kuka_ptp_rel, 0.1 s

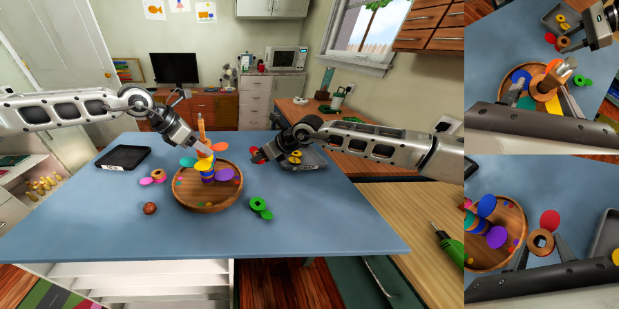R joints 89 29 -96 85 -95 43 8, 584 -23 90, 41 49 -76, 77 -64 0, 49. L joints 106 57 -103 107 -79 48 -3, 512 156 167, 40 -50 -77, -78 -63 0, 66. Torso joints 358. Base. Head 8 36. Camera 127 12 427, 80 11 -59, 14 -99 0

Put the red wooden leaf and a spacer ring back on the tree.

R: PTP_REL {A1 1.78, A2 -0.84, A3 0.61, A4 0.57, A5 -0.27, A6 1.68, A7 2.33}
R: GRIP(42.9)
L: PTP_REL {A1 0.10, A2 0.05, A3 0.09, A4 0.01, A5 0.14, A6 0.18, A7 -0.03}
